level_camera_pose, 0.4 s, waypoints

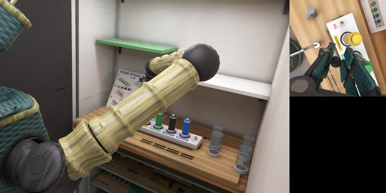R 50 468 1203, -8 98 19, 93 0 37, 23. Base. Camera 1479, 3 33 94, 100 -9 0
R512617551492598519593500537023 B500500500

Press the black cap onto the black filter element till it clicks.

R540613549495598520597500524013
